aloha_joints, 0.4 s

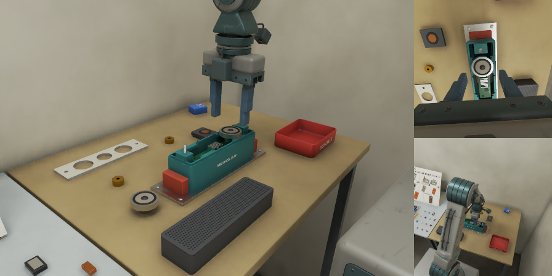R joints 6 24 12 121 -9 35 97, 483 33 907, 1 0 -100, -99 -10 -1, 59. Torso joints 512. Camera 69 514 1138, 64 -65 -41, -70 -71 2
[0.105, 0.427, 0.217, 2.105, -0.156, 0.617, 1.688, 0.53, 0.512]

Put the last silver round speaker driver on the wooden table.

[0.116, 0.426, 0.211, 2.103, -0.156, 0.620, 1.673, 0.53, 0.512]
